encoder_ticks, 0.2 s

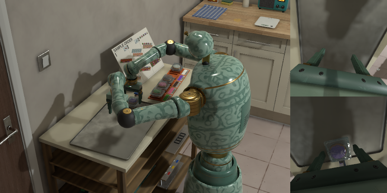R joints 111 3 -105 75 130 -94 4, 533 28 41, 0 0 -100, 100 6 0, 88. L joints 98 52 -78 108 132 -122 11, 500 249 90, 1 0 -100, -100 -5 -1, 84. Torso joints 236. Base. Camera -431 1733 1275, 39 -76 -53, -89 -45 -1
3306,2080,859,2900,3527,978,2099,88,3162,2634,1162,3273,3547,658,2175,84,236,0,0,2048

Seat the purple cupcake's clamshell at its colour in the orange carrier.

3295,2079,856,2899,3515,987,2096,71,3162,2634,1163,3272,3547,658,2174,84,236,0,0,2048
